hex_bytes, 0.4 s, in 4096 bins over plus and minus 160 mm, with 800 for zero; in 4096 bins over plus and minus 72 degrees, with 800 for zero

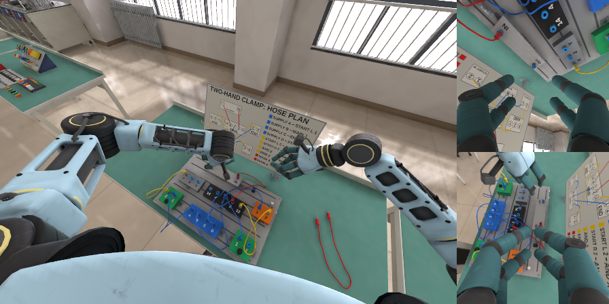R 168 441 270, -63 73 27, 37 -2 93, 3, tips 19 -10 131, 19 10 131, -19 9 131, -19 -10 131. L -45 532 345, -13 92 37, -95 0 -33, 51, tips 18 34 131, 19 -34 131, -19 -34 131, -19 34 131. Base. Camera 768, 0 81 59, 100 0 0

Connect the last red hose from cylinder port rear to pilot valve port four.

57B8BF6C67B06428AAF858008008008008008008008008008008008008008008008008008008AB800800800800800800800800800800800800800800800
